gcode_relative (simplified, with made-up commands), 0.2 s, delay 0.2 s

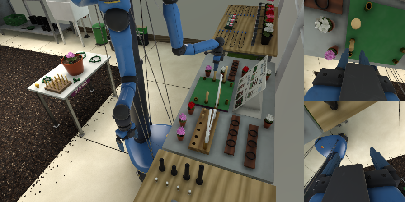R 266 -451 221, 0 0 -100, 0 -100 0, 94. L 293 527 159, 2 1 -100, 26 -97 0, 34. Base. Camera 837 -858 1097, -51 55 -66, 78 62 -8

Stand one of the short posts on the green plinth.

T2 G91 G1 X11.8 Y-45.7 Z6.3 A0.5 B-1.6 C0.0 S39.0
